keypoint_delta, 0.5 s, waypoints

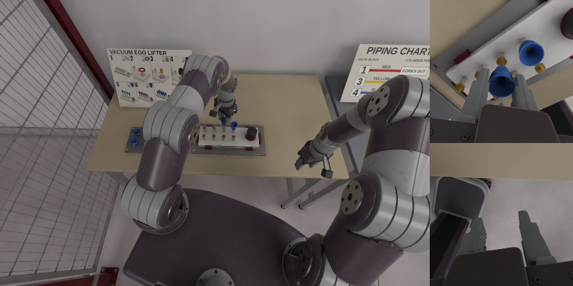R 347 720 311, 0 100 0, 98 0 19, 44. L 44 758 556, 0 100 -1, 68 -1 -73, 31. Base. Camera 893, 0 87 49, 100 0 0

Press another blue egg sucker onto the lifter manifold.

R500500500500500500500500500 L499509498493500510506500495 B500500500
